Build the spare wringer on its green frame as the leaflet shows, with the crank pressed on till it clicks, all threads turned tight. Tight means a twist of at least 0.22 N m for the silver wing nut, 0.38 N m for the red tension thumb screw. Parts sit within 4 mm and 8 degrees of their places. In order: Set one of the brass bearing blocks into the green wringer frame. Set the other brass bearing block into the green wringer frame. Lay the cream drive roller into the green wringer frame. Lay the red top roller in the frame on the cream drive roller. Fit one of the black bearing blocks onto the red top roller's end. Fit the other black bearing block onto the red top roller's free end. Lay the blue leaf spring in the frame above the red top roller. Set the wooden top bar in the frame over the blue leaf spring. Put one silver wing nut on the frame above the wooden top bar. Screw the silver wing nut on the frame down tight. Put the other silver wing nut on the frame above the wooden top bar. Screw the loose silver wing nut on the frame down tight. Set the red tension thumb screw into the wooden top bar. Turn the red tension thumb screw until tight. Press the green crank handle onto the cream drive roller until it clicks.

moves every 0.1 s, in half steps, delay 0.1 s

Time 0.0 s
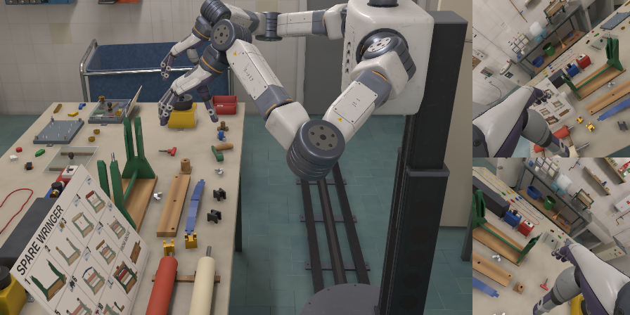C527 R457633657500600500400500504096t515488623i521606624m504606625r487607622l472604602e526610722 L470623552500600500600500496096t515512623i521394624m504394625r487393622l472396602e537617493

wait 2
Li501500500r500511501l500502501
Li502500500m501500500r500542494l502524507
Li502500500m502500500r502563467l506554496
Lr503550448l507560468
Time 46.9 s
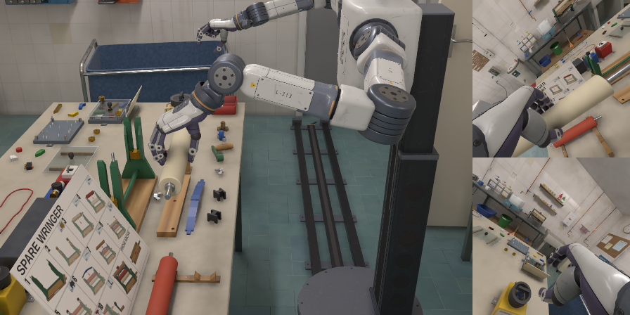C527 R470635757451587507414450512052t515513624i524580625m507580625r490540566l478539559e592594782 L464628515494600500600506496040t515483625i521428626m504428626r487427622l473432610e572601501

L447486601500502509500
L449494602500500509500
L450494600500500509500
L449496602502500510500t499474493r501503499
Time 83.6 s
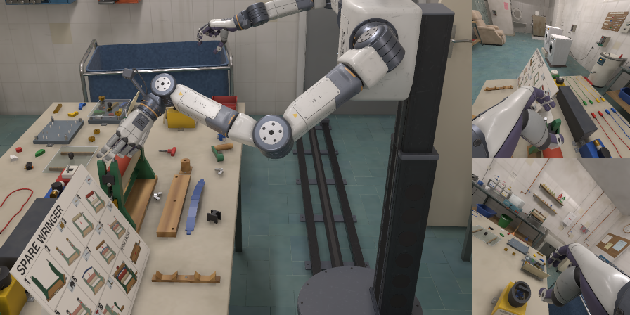C527 R470636757451587507414450512052t515513624i524580625m507580625r490540566l478539559e592594782 L413651570430571503505501600050t513489625i524424625m506423625r490459566l479461560e521640560

L488476519472526501500t501497500
L488488519470530502500
L489490517471530503500
L490492515472528501500
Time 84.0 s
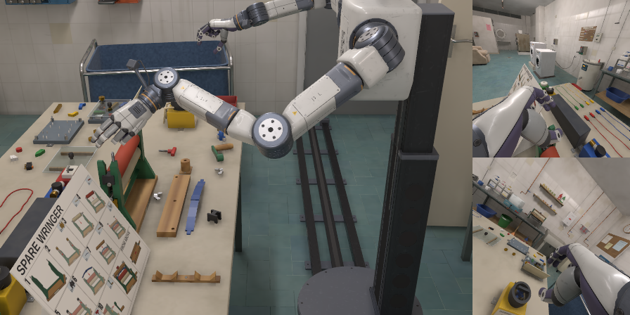C527 R470636757451587507414450512052t515513624i524580625m507580625r490540566l478539559e592594782 L410645573429571502523520595044t515483624i524424625m506423625r490459566l479461560e521639557

L489490517472528501500
L489490517470528502500
L491492518470528502500e505488473
L493496517471528503500e506488471
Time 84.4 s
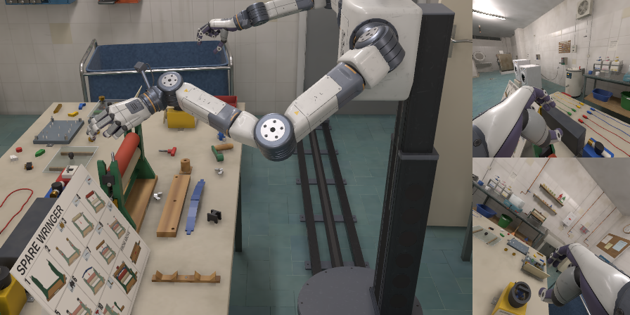C527 R470635757451587507414450512052t515513624i524580625m507580625r490540566l478539559e592594782 L408643576429571502541538583044t515483624i524424625m506423625r490459566l479461560e522638553

L496498516472528501500
L499500515472528501500
L498500517470528500500
L500504518470526500500
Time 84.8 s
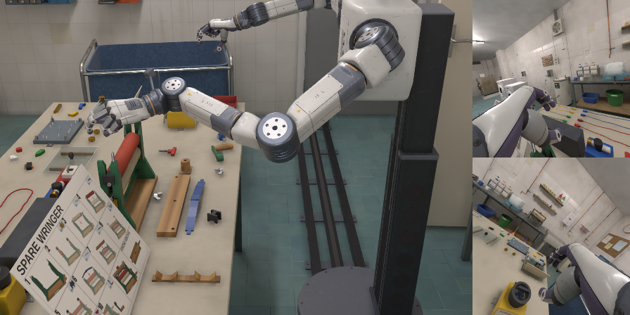C527 R470635757451587507414450512052t515513624i524580625m507580625r490540566l478539559e592595782 L407642579429570501554553566044t515483624i524424625m506423625r490459566l479461560e523635547

L502506517470526500500
L504510518470528502500
L505510516470528502500
L507514517470526500500
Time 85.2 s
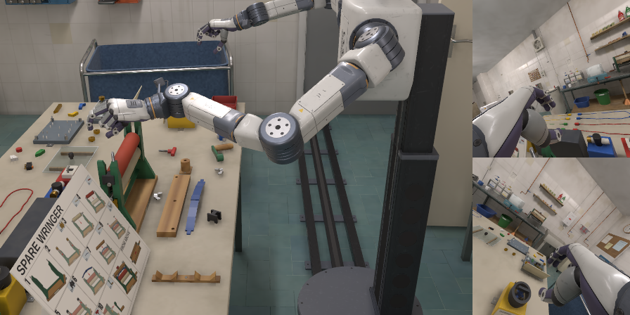C527 R470635757451587507414450512052t515513624i524580625m507580625r490540566l478539559e592595782 L407643583429570500565566538044t515483624i524424625m506423625r490459566l479461560e525634543

L509516518470526500500e508484477
L511518517470526500500
L512518515469526499500
L514520516469526499500
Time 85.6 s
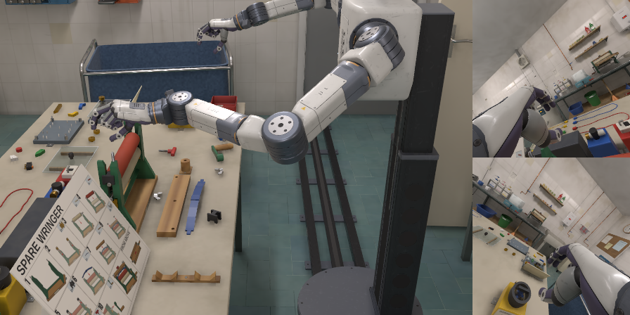C527 R470635757451587507414450512052t515513624i524580625m507580625r490540566l478539559e592594782 L409646586428570498569571514044t515483624i524424625m506423625r490459566l479461560e526631539

L514520516470526500500
L517524515470528500500
L519524515470528500500
L523526512470528500500
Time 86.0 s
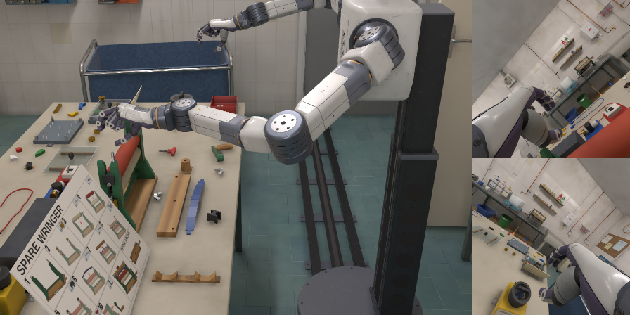C527 R470635757451587507414450512052t515513624i524580625m507580625r490540566l478539559e592594782 L411650589428569496569571485044t515483624i524424625m506423625r490459566l479461560e528629535

L523528512472526501500
L527532509472528501500
L532534508472528501500e509482478
L537536503472530501500
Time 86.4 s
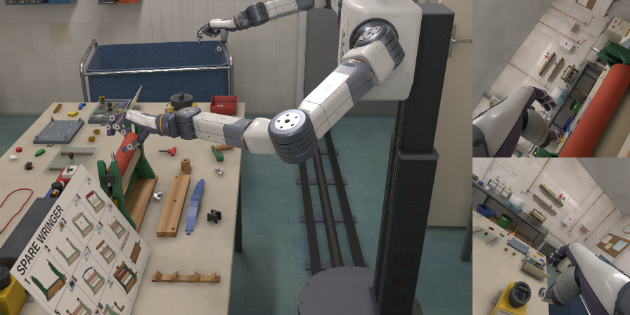C527 R470635757451587507414450512052t515513624i524580625m507580625r490540566l478539559e592594782 L417657592426567496561564454044t515483624i524424625m506423625r490459566l479461560e530627531

L539540502472530501500
L539544502472530501500
L541544503473530500500
L544542503473530500500
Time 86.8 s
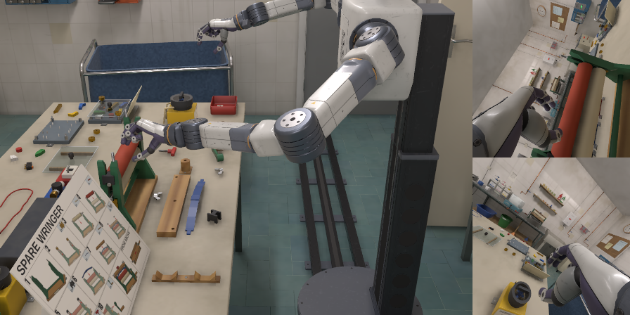C527 R470635757451587507414450512052t515513624i524580625m507580625r490540566l478539559e592594782 L425665593425566498548553430044t515483624i524424625m506423625r490459566l479461560e534624526

L546540499472530501500
L548542498475532500500
L551544497477532501500
L555544495477532501500
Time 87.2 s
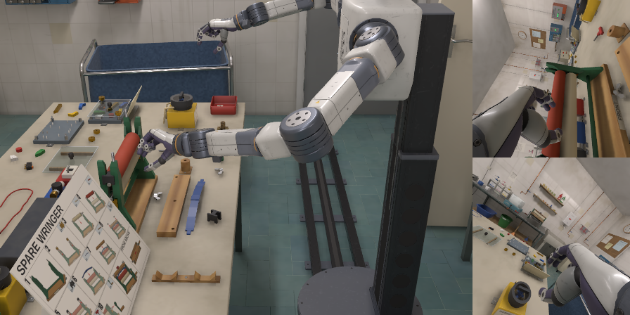C527 R470635757451587507414450512052t515513624i524580625m507580625r490540566l478539559e592594782 L434673594424565502531538413044t515483624i524424625m506423625r490459566l479461560e537622522

L558544492478534500500
L564542490479534501500
L569544489482536500500
L574542484482536500500
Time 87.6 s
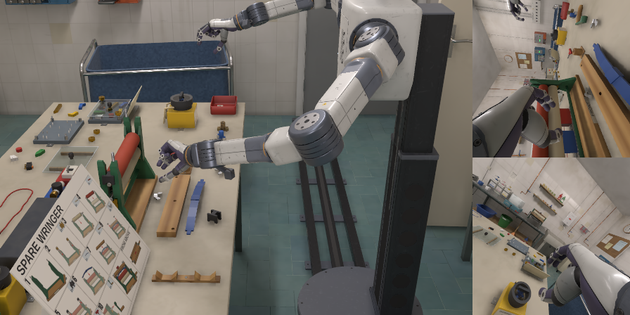C527 R470635757451587507414450512052t515513624i524580625m507580625r490540566l478539559e592594782 L444681593425566508511525404044t515483624i524424625m506423625r490459566l479461560e542623518

L577542482483536498500
L580542481485536499500
L579544483485538499500
L578544480485538499500
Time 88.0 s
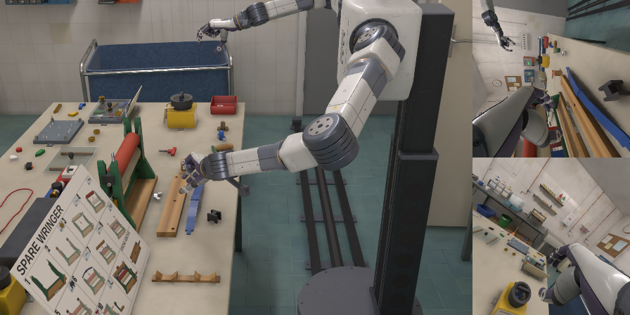C527 R470635757451587507414450512052t515513624i524580625m507580625r490540566l478539559e592594782 L463691590429568520483511402044t515483624i524424625m506423625r490459566l479461560e549623514

L576542483487536500500
L562532485489528499500
L546524490492522498500
L523512494
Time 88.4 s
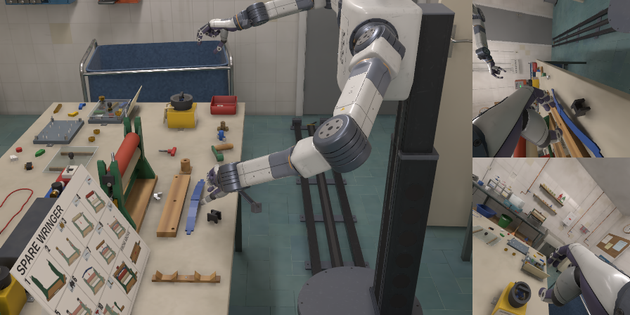C527 R470635757451587507414450512052t515513624i524580625m507580625r490540566l478539559e592594782 L478700587435570530459502409044t515483624i524424625m506423625r490459566l479461560e554622511

L507506499498504499500
hold
hold
hold
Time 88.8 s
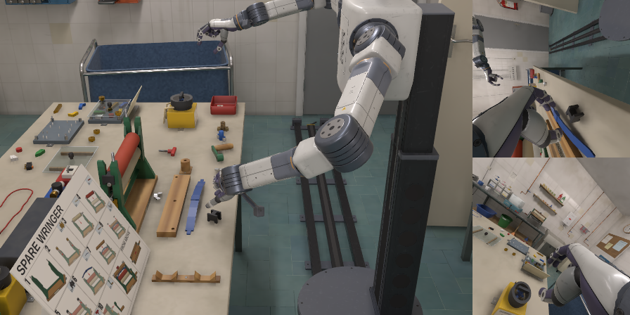C527 R470635757451587507414450512052t515513624i524580625m507580625r490540566l478539559e592594782 L481701586437571532455500411044t515483624i524424625m506423625r490459566l479461560e555622511

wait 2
L497518501
L497534501500502500500
L497544501
L497540501499502502500
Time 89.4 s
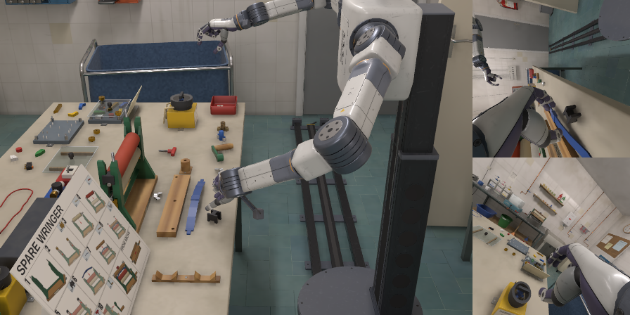C527 R470635757451587507414450512052t515513624i524580625m507580625r490540566l478539559e592594782 L481704586437571532455500411044t515483624i524424625m506423625r490459566l479461560e554624512

L500536500
L500530500
L500518500
hold
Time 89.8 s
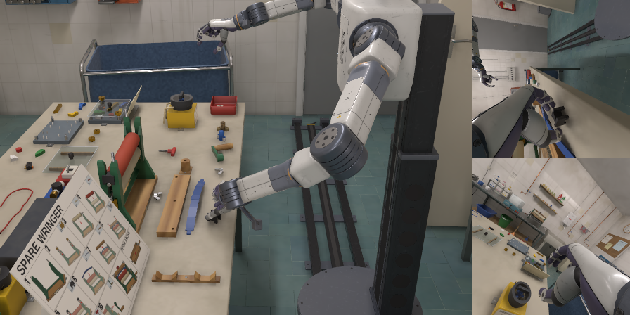C527 R470635757451587507414450512052t515513624i524580625m507580625r490540566l478539559e592594782 L480712586437571533453500412044t515483624i524424625m506423625r490459566l479461560e553629515

hold
hold
Lt500489500i500512500m500512500
hold
Lt500489500i500512500m500512500
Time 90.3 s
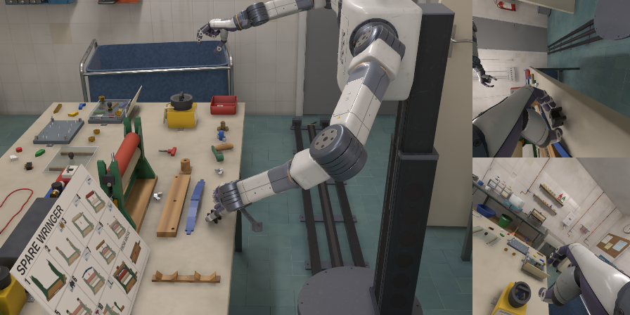C527 R470635757451587507414450512052t515513624i524580625m507580625r490540566l478539559e592594782 L480713586437571533453500412043t515482624i524424625m506424625r490459566l479461560e553630515

Lm500505500
Lt501497499i499501499m500501499
Lt501490497i499503498m500503498r500500498l500500498
Lt502483495i499507498m499506497r500500497l501500497
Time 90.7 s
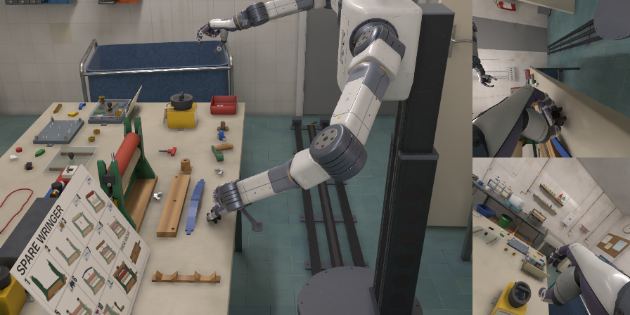C527 R470635757451587507414450512052t515513624i524580625m507580625r490540566l478539559e592594782 L481713586437571533453500412024t515475625i524435626m506435626r490459566l479461560e553630515

Li499508498m499507497
Lt501484496i499510498m500509497r500500497l501499497
Lm500509497r500500497
Ll500500498
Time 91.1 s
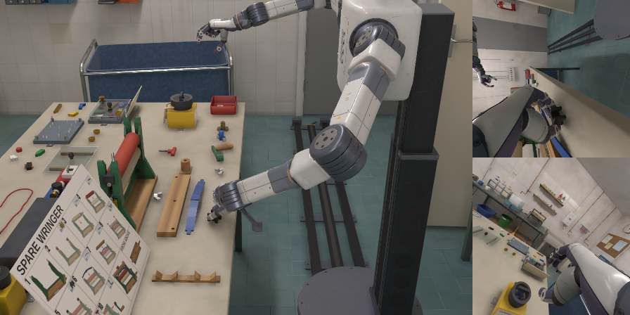C527 R470635757451587507414450512052t515513624i524580625m507580625r490540566l478539559e592594782 L480713586437571533453500411022t515472624i524435625m506435625r490460563l479461557e553630515

Lt502483495r500500497l500500498
hold
L500496500r500499497l500499498
L500478500
L496454503
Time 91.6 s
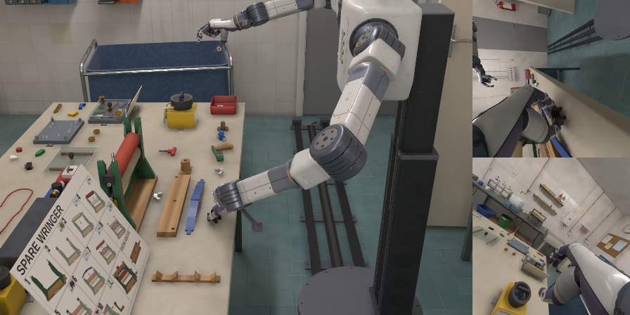C527 R470635757451587507414450512052t515513624i524580625m507580625r490540566l478539559e592594782 L480713586437571533453500412022t515473624i524436626m506435625r490460559l479460554e553630515

L484438514500496500500r500499498l500499498
L469434529500494500500
L450434548500490500500
L437436560501488498500r499499499
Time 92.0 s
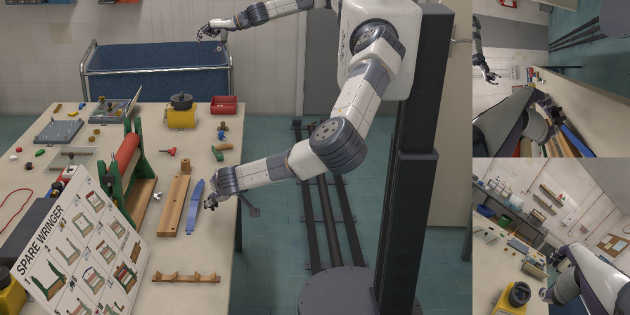C527 R470635757451587507414450512052t515513624i524580625m507580625r490540566l478539559e592594782 L477701589436571531456499410022t515473624i524435626m506435625r490458556l478459551e551624513

L430436565501486498500
L430438565500486500500
L432438566500486500500
L433438564500486500500
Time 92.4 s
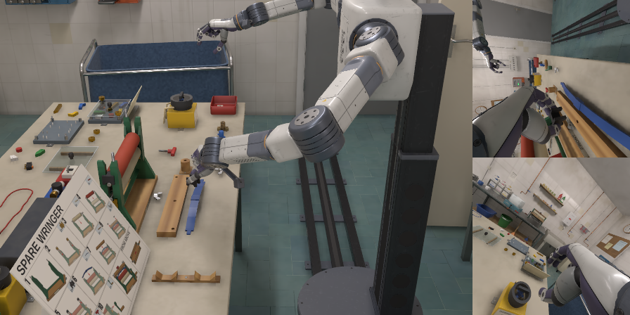C527 R470636757451587507414450512052t515513624i524580625m507580625r490540566l478539559e592594782 L463688602434571525464500407022t515473624i524435626m506435625r490458556l478459551e539619519

L431438563500486500500
L432438566500486500500
L432438566500486500500
L432436566500486500500
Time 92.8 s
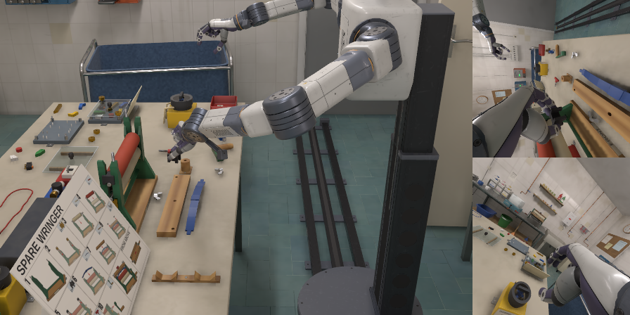C527 R470635757451587507414450512052t515513624i524580625m507580625r490540566l478539559e592594782 L449676615432571519473500404022t515473624i524435626m506435625r490458556l478459551e525609528

L430436565500486500500
L430436565500486500500
L433440564500486500500
L433438564500486500500
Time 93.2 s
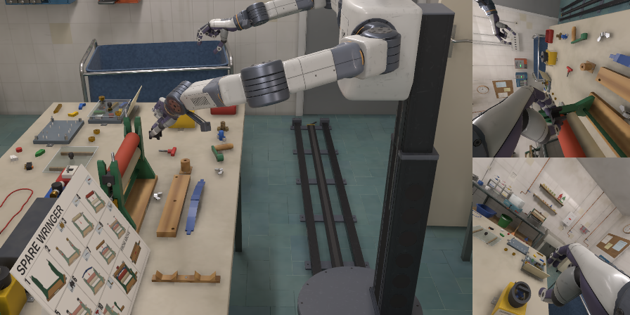C527 R470635757451587507414450512052t515513624i524580625m507580625r490540566l478539559e592594782 L434663628431571512483500401022t515473624i524435626m506435625r490458556l478459551e513598543

L435440561500486500500
L439444556499488502500
L452458545499490502500
L468472531502494501500
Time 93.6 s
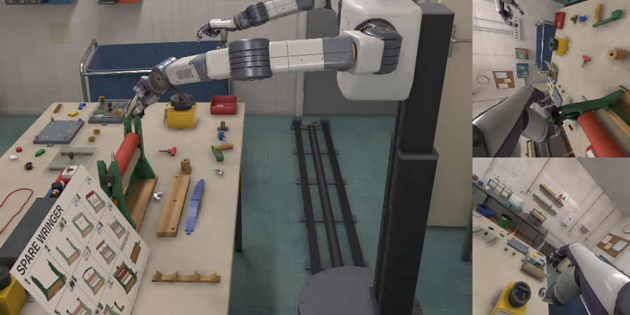C527 R470635757451587507414450512052t515513624i524580625m507580625r490540566l478539559e592594782 L420650640430571505492500400022t515473624i524435626m506435625r490458556l478459551e506590560

L484486514502496501500
hold
hold
hold
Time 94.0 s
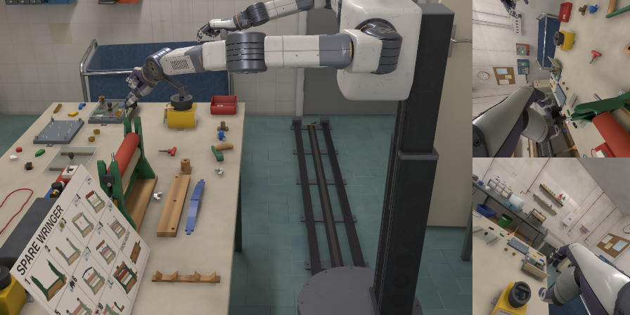C527 R470636757451587507414450512052t515513624i524580625m507580625r490540566l478539559e592594782 L416647644430571503496500400022t515473624i524435626m506435625r490458556l478459551e505588566

hold
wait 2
L500498500
hold
hold
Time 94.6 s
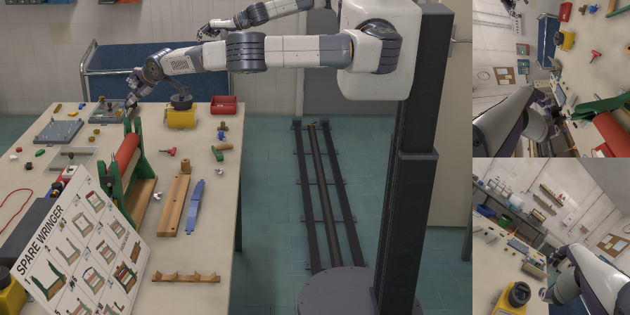C527 R470635757451587507414450512052t515513624i524580625m507580625r490540566l478539559e592594782 L416647644430571503496500400022t515473624i524435626m506435625r490458556l478459551e505588566

hold
L497510501499500497500
L496522500497502496500
L498534499497502496500
L500538500
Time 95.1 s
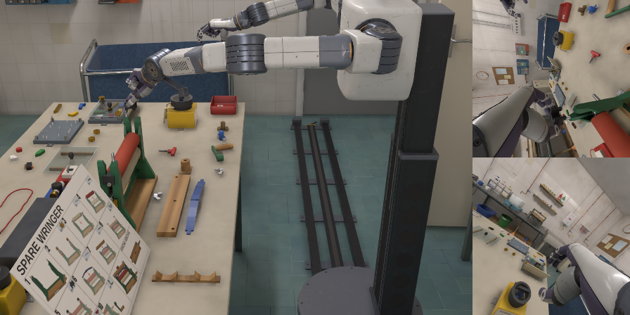C527 R470635757451587507414450512052t515513624i524580625m507580625r490540566l478539559e592594782 L416648644430572503496500400022t515473624i524435626m506435625r490458556l478459551e504590566

L500538500
L500540500
L500544500
L500548500
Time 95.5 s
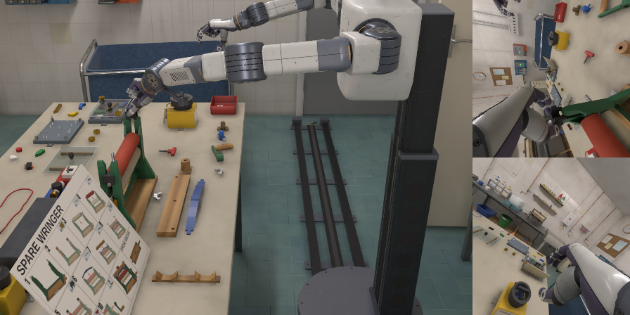C527 R470635757451587507414450512052t515513624i524580625m507580625r490540566l478539559e592594782 L416656644431572503495499400022t515473624i524435626m506435625r490458556l478459551e504595568

L501546498
L501542498
L500536500
L500526500
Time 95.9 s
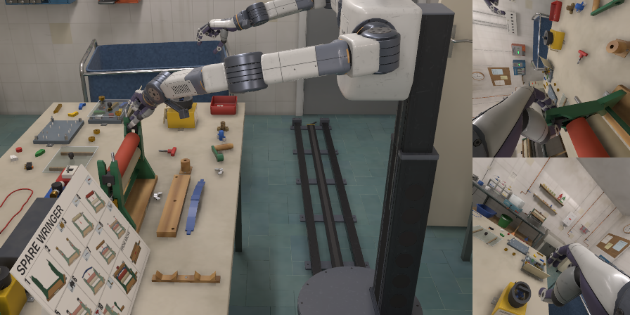C527 R470636757451587507414450512052t515513624i524580625m507580625r490540566l478539559e592594782 L416666644431572503495499400022t515473624i524435626m506435625r490458556l478459551e504602569

L502514501
hold
hold
hold
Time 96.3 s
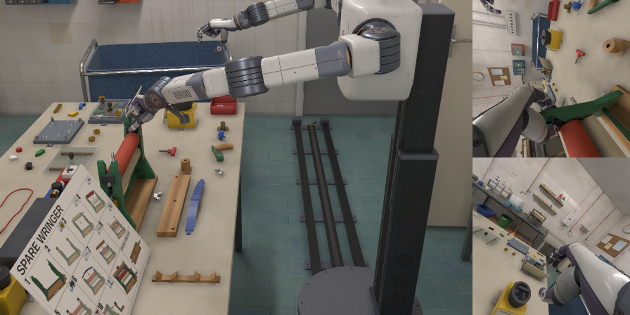C527 R470635757451587507414450512052t515513624i524580625m507580625r490540566l478539559e592594782 L416669644431572503495499400022t513473624i524436626m506435625r490458556l478459551e504605570

hold
hold
hold
Lt504484496i498509497m500507497r500499500
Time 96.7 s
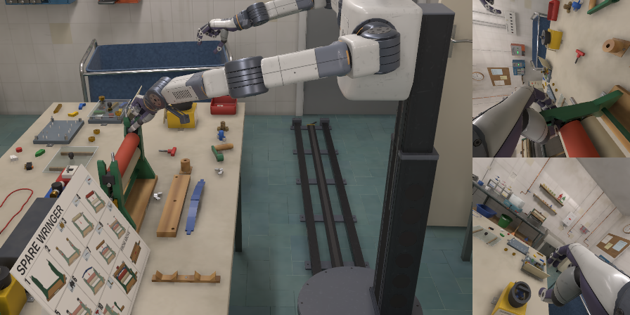C527 R470635757451587507414450512052t515513624i524580625m507580625r490540566l478539559e592594782 L416669644431572503495499400022t514473624i524436626m506435625r490458556l478459551e504605570

Lt502492499i499504499m500504499
Lt500501500i501500500m499500500r500501500
Lt500502500i501498500m500498500r500501500
Lt500505500i500496500m500496500
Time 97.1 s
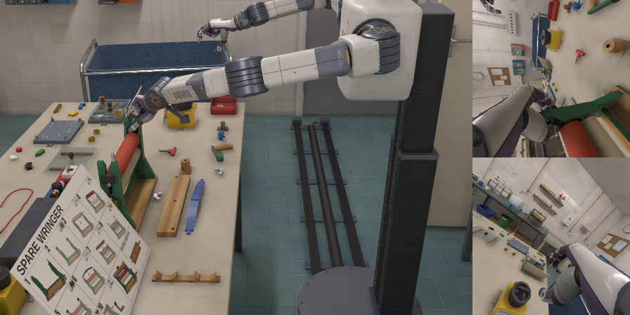C527 R470635757451587507414450512052t515513624i524580625m507580625r490540566l478539559e592594782 L416669644431572503495499400023t513473624i524435626m506434626r490457556l478459551e504605570

Lt501511500i500488500m500489500r500501502l500501501
Lt502513501i499489500m500491500r500501503l500501503
Lt503515501i499494500r500501507l501502506
L498502495t504514501r500501506
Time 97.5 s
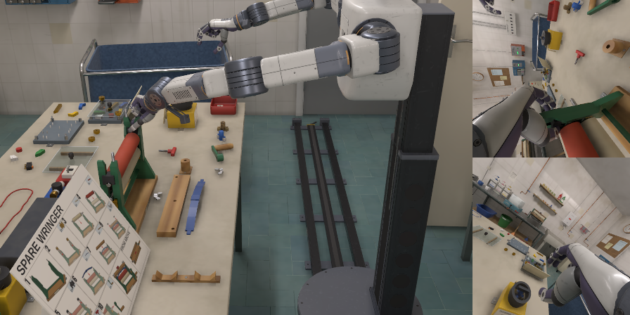C527 R470636757451587507414450512052t515513624i524580625m507580625r490540566l478539559e592594782 L416669645431572503495499400037t512477624i524423626m506424626r490459558l478460553e504605570

Lt505515501
Lt505515501r500500502l500500502
Lt506516501r500500502
Lr500500502l500500502
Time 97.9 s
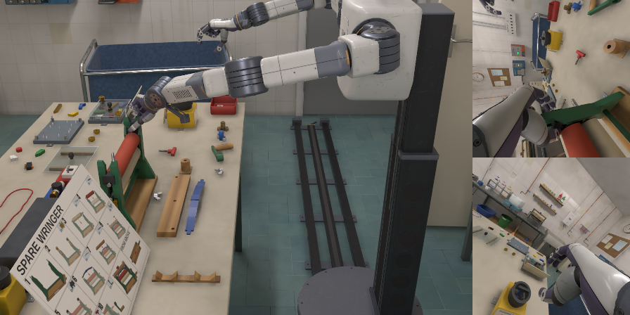C527 R470636757451587507414450512052t515513624i524580625m507580625r490540566l478539559e592594782 L416669645431572503494499400040t513479624i523423626m506424625r490460564l478461558e504605570

Lt506517501r500500502
Lt506517500
Lt507518500
Lt507518500
Lt507519500
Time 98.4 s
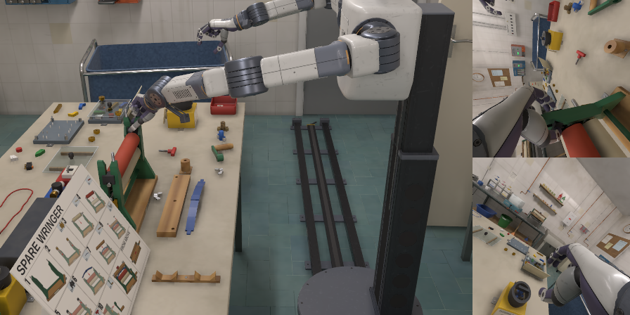C527 R470636758451587507414450512052t515513624i524580625m507580625r490540566l478539559e592594782 L416669646431572503494499400042t514480624i523423626m506424625r490460566l478461559e504605570

hold
L498500486t507520501
L498478486
L498452486t507519500
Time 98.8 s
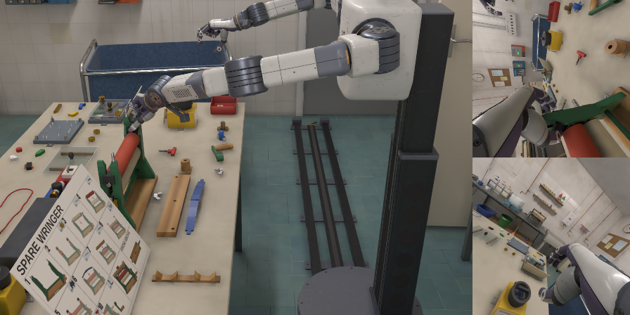C527 R470636758451587507414450512052t515513624i524580625m507580625r490540566l478539559e592594782 L416668646431572503494499400044t515483624i523423626m506424625r490460566l478461559e504604570

L499426493t502506500
L502416501503498499500t496488500
L503422511513496498500t494484500
L509442518522494496500
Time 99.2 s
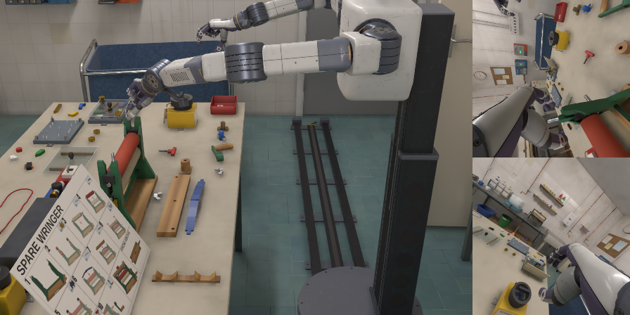C527 R470635757451587507414450512052t515513624i524580625m507580625r490540566l478539559e591594782 L416653644431572503496500400053t518492625i523423626m506424625r490460566l478461559e504595567

L512468520531490496500
L513488518536488496500
L514500521538488497500t500499500
L512500520536488496500
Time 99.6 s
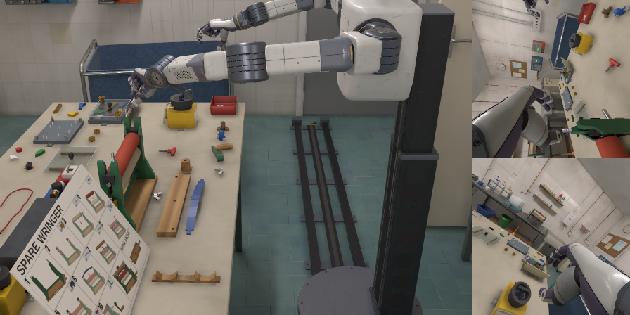C527 R470635757451587507414450512052t515513624i524580625m507580625r490540566l478539559e592594782 L418647648432573513502520402045t515484624i523423626m506424625r490460566l478461559e505593563

L512502515534486495500
L511500508535482493500
L511502501533480492500
L508500493531478493500
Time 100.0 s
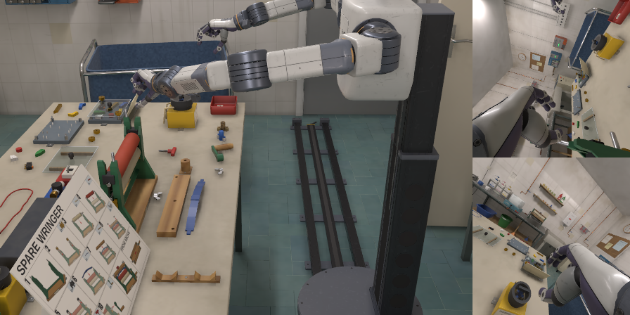C527 R470635757451587507414450512052t515513624i524580625m507580625r490540566l478539559e592594782 L421647652433570525515546412044t515483624i523423626m506424625r490460566l478461559e506597560

L506500485527476491500
L504500479526474489500
Re498500499 L502500474524472488500e501476494
L503502468521470486500
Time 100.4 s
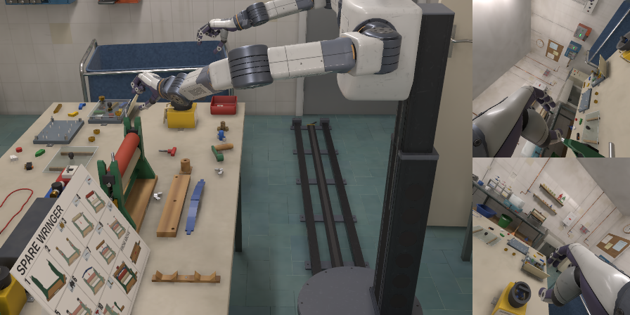C527 R470635757451587507414450512052t515513624i524580625m507580625r490540566l478539559e592594782 L422647649433569527533561428044t515483624i523423626m506424625r490460566l478461559e507595558

L505498464519470485500
L510500460517470484500
L513498457513470480500
L518498453509470478500
